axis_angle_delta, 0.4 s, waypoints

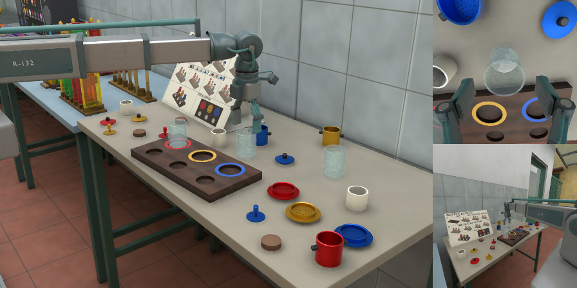R 720 -294 96, 0 0 -100, 0 -100 0, 76. Base. Camera -66 -1235 585, 53 74 -41, 81 -59 -2

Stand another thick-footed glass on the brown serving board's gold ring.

position: 0.0 0.1 -3.4; rotation: 0.61 0.80 0.01 0.6; gripper: 4.9
